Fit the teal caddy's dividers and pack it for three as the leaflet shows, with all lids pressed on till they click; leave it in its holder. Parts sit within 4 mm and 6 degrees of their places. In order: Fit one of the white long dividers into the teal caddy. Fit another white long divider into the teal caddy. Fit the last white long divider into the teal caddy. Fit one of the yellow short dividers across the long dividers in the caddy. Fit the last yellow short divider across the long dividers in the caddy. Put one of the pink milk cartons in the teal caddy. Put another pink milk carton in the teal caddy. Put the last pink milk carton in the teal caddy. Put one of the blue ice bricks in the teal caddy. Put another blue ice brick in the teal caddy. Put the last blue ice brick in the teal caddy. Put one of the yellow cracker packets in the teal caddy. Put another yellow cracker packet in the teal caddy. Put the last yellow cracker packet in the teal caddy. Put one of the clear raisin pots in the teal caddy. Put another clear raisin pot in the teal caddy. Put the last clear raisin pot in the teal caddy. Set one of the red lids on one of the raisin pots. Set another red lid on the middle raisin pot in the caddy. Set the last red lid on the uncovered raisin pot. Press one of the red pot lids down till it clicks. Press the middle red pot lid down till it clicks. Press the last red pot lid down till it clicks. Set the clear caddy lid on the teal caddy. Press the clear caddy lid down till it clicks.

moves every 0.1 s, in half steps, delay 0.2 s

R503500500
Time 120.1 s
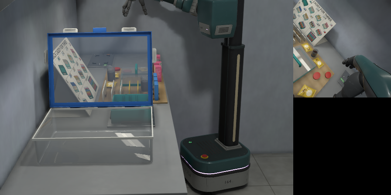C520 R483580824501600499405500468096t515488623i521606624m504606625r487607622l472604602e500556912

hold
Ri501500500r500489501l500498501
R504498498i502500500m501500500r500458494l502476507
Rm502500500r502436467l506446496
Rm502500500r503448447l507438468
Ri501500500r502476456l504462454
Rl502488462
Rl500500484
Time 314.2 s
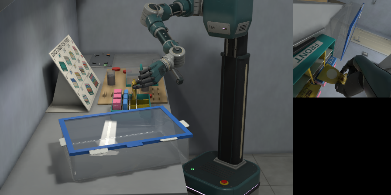C520 R488628648407537500501504400015t515526625i516568625m506543572r490541565l479539558e506571741

hold
hold
R502504501499502504500
R500510503498502509500
R503522502498500509500e504532501
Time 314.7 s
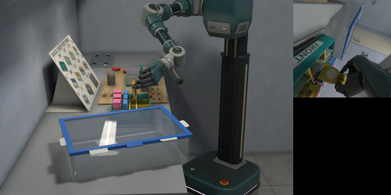C520 R488628648407537501501504400015t515526625i516568625m506543572r490541565l479539558e507571741

R503530500e504540501
R500540500e508536499
R500542500
R502538501
R502528501
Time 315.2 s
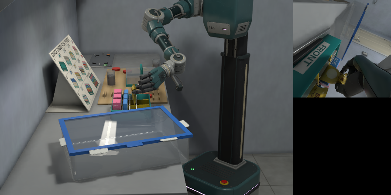C520 R487636648406533501500503400015t515526625i516568625m506543572r490541565l479539558e508579740

R502516501
R502508501
hold
hold
R503500500
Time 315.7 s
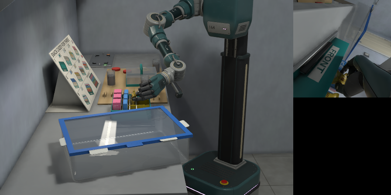C520 R487642648406533501500503400015t515526625i516568625m506543572r490541565l479539558e510582740

hold
hold
R500504500
R499510502
R500512500
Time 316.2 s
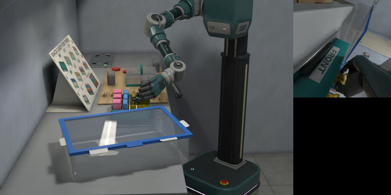C520 R487642648406533501500503400015t515526625i516568625m506543572r490541565l479539558e510583740

R503506500
R504502501
hold
R504500501
R506500502
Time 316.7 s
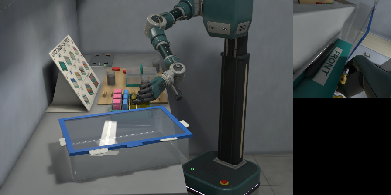C520 R487644648406533501500503400015t515526625i516568625m506543572r490541565l479539558e510584740

hold
hold
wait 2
Rt500500499i499500500
Rt499495500i499505501m500501501r500500501l500500501
Rt500490500i500511501m500501502
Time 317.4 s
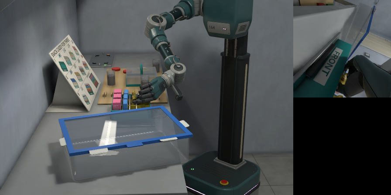C520 R487644648406533501500503400015t515526625i516568625m506543572r490541565l479539558e510584740

Rt500489500i500511500
Rm500500501
hold
hold
hold
